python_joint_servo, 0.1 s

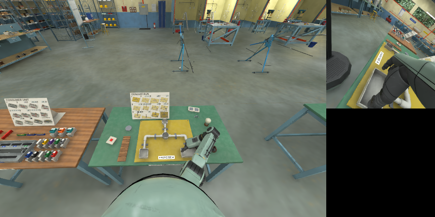R joints 38 29 59 30 -112 -121, 500 -223 68, -5 1 -100, 1 100 1, 74, tips 20 -6 149, 20 122 149, 8 53 90, -14 48 80. Torso joints 842. Base. Head 0 45. Camera 112 0 953, 71 0 -71, 0 -100 0
arm.servo_j([0.661, 0.502, 1.027, 0.523, -1.948, -2.118])
arm.gripper.move(0.074)
arm.move_thumb(0.020, -0.006, 0.149)
arm.move_index(0.020, 0.122, 0.149)
arm.move_middle(0.008, 0.053, 0.090)
arm.move_ring(-0.014, 0.048, 0.080)
torso.move(0.842)
base.move(0.000, 0.000, 0.000)
head.move(-0.001, 0.784)

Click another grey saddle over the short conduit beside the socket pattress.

arm.servo_j([0.690, 0.463, 1.127, 0.575, -1.941, -1.988])
arm.gripper.move(0.061)
arm.move_thumb(0.020, 0.004, 0.149)
arm.move_index(0.020, 0.111, 0.150)
arm.move_ring(-0.014, 0.048, 0.081)
